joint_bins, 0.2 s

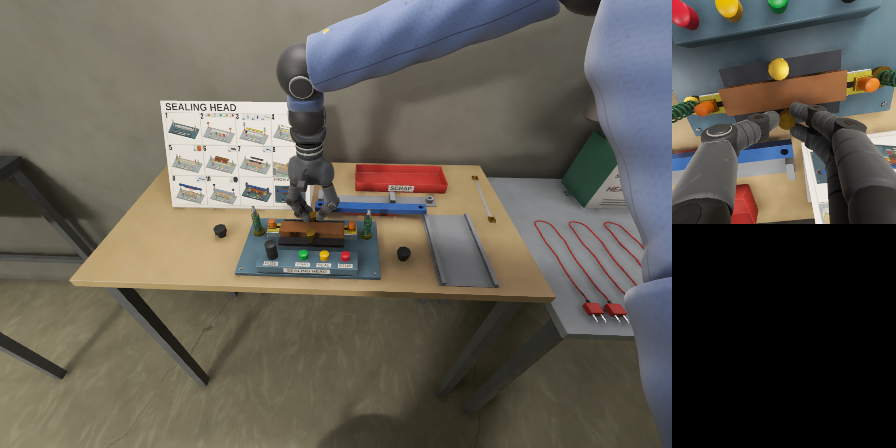R joints 115 17 -117 105 -66 18 105, 721 9 63, 0 0 -100, 32 95 0, 12, tips 0 -17 176, 15 16 177, -15 19 178. Torso joints 605. Base. Head -4 43. Camera 139 -10 575, 72 -5 -69, -7 -100 0

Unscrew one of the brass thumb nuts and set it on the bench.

134 125 120 128 136 132 54 0 128 128 128 128 128 128 128 128 128 127 128 128 128 128 128
